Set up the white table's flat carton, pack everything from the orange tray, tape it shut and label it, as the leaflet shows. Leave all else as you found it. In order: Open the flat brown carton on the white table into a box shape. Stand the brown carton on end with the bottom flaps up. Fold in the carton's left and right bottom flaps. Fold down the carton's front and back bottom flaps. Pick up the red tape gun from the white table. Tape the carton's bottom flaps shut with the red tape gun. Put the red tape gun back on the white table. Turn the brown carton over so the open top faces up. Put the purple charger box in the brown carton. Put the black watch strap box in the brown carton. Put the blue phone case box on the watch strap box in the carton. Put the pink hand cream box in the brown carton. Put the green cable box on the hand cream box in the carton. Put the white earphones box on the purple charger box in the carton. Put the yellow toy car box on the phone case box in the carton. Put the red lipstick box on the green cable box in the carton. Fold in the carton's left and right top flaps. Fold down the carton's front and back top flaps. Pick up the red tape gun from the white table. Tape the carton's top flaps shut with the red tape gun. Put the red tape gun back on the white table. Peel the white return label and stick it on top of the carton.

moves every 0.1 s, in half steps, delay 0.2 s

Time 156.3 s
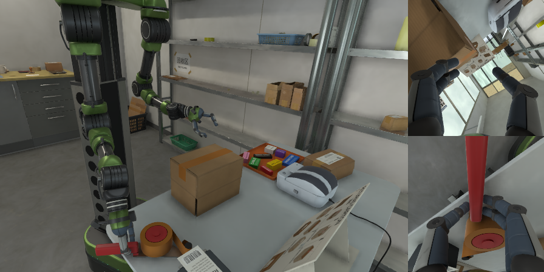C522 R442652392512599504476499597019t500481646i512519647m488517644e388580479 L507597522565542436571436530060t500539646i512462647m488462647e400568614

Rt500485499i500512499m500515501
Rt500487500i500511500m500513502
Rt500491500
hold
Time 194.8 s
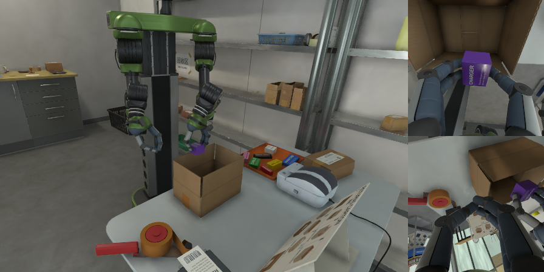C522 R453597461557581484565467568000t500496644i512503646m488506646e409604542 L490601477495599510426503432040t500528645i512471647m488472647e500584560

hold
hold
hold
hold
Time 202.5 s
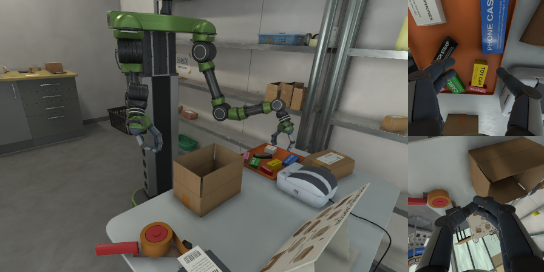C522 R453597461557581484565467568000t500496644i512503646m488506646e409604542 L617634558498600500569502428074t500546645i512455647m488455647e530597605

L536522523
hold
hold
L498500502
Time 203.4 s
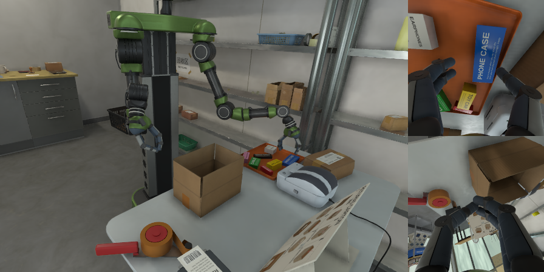C522 R453597461557581484565467568000t500496644i512503646m488506646e409604542 L627641564501600500577500437074t500546645i512455647m488455647e533596605

L496498499
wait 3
L503500495498498498500
L511502492495498495500
L526506482490498489500
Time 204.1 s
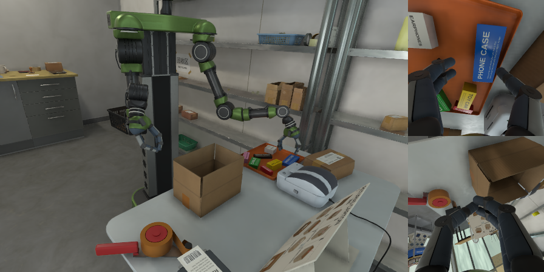C522 R453597461557581484565467568000t500496644i512503646m488506646e409604542 L627641564501600500577500437074t500546645i512455647m488455647e533596605

L539510476486500484500
L548516471483500478500
L548520471483498478500
L535522479488498484500
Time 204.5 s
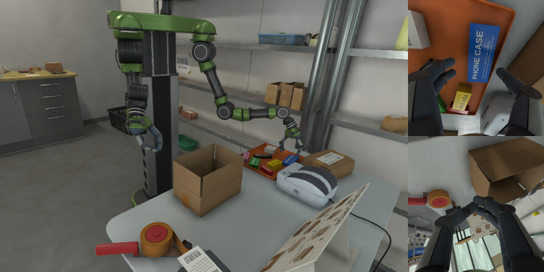C522 R453597461557581484565467568000t500496644i512503646m488506646e409604542 L632643561506600495578492437074t500546645i512455647m488455647e534596605

L520522487
L507520495495500495500
L500516498
hold
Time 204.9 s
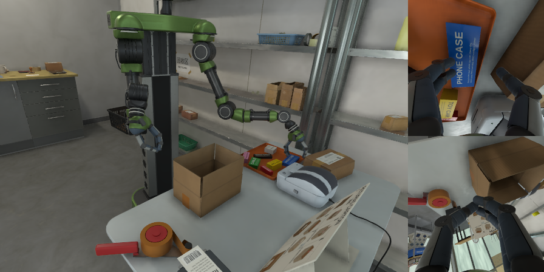C522 R453597461557581484565467568000t500496644i512503646m488506646e409604542 L637646557514598489577482439074t500546645i512455647m488455647e535595605

hold
L498500502
hold
hold
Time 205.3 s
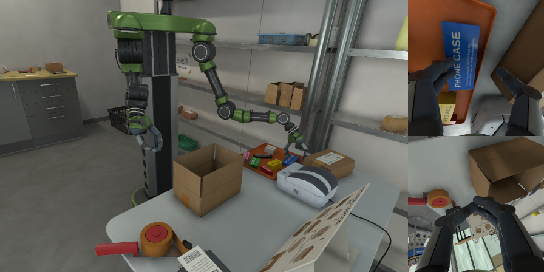C522 R453597461557581484565467568000t500496644i512503646m488506646e409604542 L637648557515598488577481439074t500546645i512455647m488455647e534595605

hold
hold
L498498500
hold
L498500500
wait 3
L496500503
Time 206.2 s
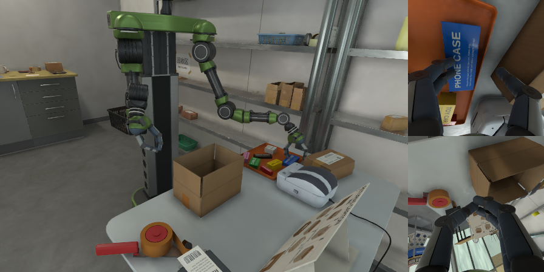C522 R453597461557581484565467568000t500496644i512503646m488506646e409604542 L638649557515598488577481439074t500546645i512455647m488455647e534595605

L495500505
L491500507
L487500510
L483500510
L484502512
L484502512
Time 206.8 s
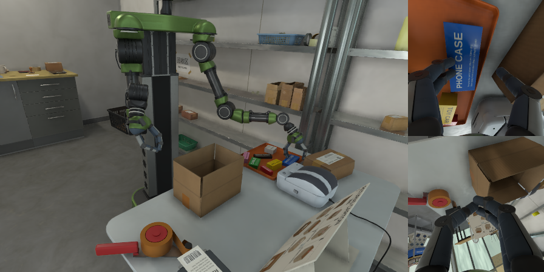C522 R453597461557581484565467568000t500496644i512503646m488506646e409604542 L637649558515598488577481439074t500546645i512455647m488455647e533596605

L486502512
L487502510
L489500508
L493500505
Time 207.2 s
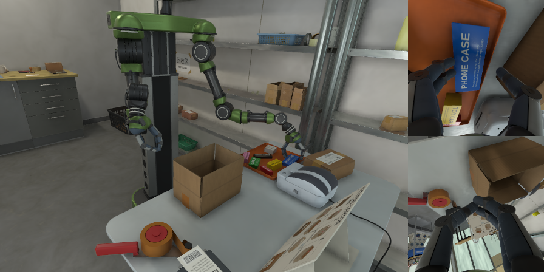C522 R453597461557581484565467568000t500496644i512503646m488506646e409604542 L634649560515598488577481439074t500546645i512455647m488455647e531597607

hold
hold
hold
L498488502
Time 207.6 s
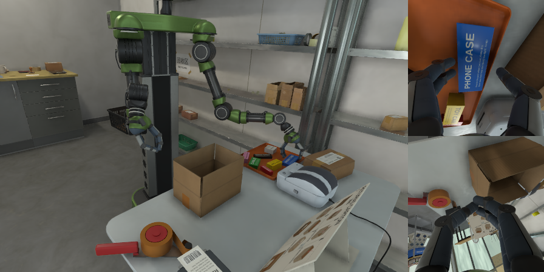C522 R453597461557581484565467568000t500496644i512503646m488506646e409604542 L633650561515598488577481439074t500546645i512455647m488455647e530598607

L496478503502500502500
L489464510507500509500
L480456517514500516500
L473458522519500522500
L471466524519500524500
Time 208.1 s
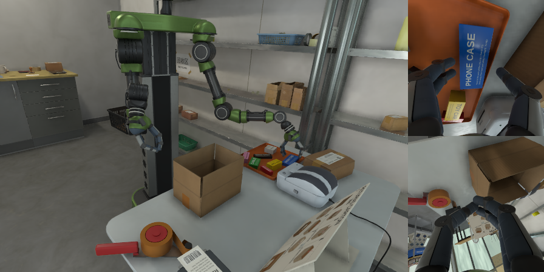C522 R453597461557581484565467568000t500496644i512503646m488506646e409604542 L632646562512599491577485438074t500546645i512455647m488455647e530597607

L476478517515500520500
hold
L493494505
hold
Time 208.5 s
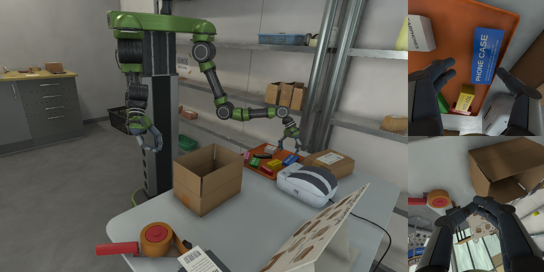C522 R453597461557581484565467568000t500496644i512503646m488506646e409604542 L628642565501600499578498438074t500546645i512455647m488455647e532596606

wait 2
L490498501500506500500t500495500i500504500m500504500
L480498505500514500500t500488500i500512500m500511500
L461498510500528500500t500496500i500503500m500503500
L443498514500542500500t500498500i500502500m500502500
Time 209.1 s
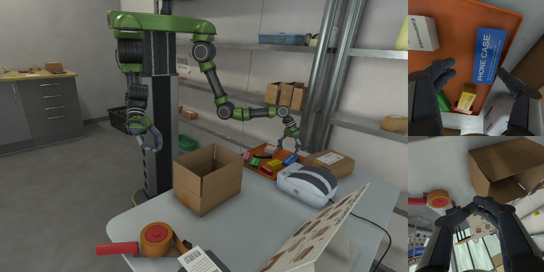C522 R453597461557581484565467568000t500496644i512503646m488506646e409604542 L627642565500600500577500437070t500544645i512457647m488457647e533596606

L428498516500554500500t500499500i500501500m500501500
L416498520500564500500t500495500i500505500m500504500
L410498521500568500500t500497500i500503500m500503500
L410498521500568500500m500501500
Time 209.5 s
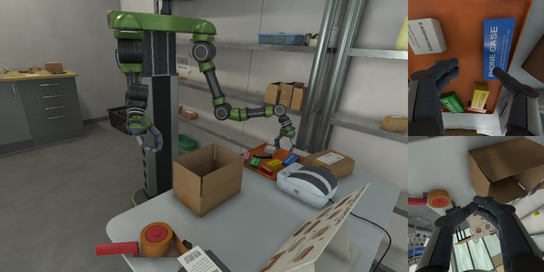C522 R453597461557581484565467568000t500496644i512503646m488506646e409604542 L619642567500600500561500421060t500539645i512461647m488462647e526599609

L414498520500566500500t500495499i500504499m500504499
L420498519500560500500t500499500i500501500m500501500
L435498515498548502500t500495500i500504500m500504500
L453500511498534502500t500500501i500501500m500501500
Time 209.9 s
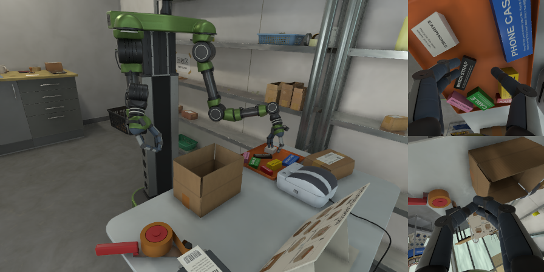C522 R453597461557581484565467568000t500496644i512503646m488506646e409604542 L605642571501600501529500404052t500534645i512465646m488465646e517602612

L475500506498520502500
L486500504t500502500
hold
hold
